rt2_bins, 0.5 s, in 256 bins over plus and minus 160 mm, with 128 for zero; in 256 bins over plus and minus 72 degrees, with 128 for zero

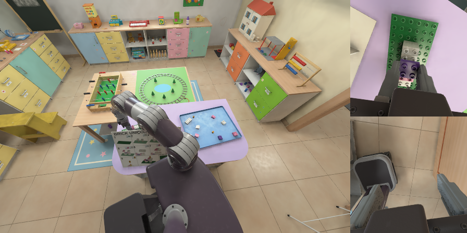R 321 -432 1032, 0 0 -100, 0 -100 0, 94. L -172 629 866, 0 0 -100, 1 100 -1, 31. Base. Head 65 56. Camera -31 66 1675, 24 51 -83, 91 -42 0

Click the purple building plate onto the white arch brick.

0 128 128 128 128 128 128 0 128 127 123 128 129 128 254 128 128 128 128 128
